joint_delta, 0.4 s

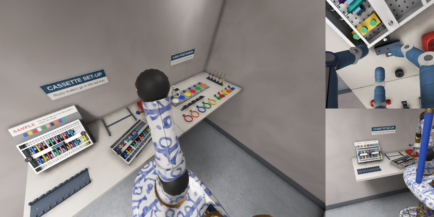R joints 13 24 -13 113 8 44 20, 443 -163 101, 0 0 -100, 64 -77 0, 40, tips 0 -28 146, 25 14 147, -24 14 147. Torso joints 556. Base. Camera 3 99 733, 55 -45 -71, -64 -77 0

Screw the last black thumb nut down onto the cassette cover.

R661591556351474549136500t500500500i500500500m500500500 B500500500
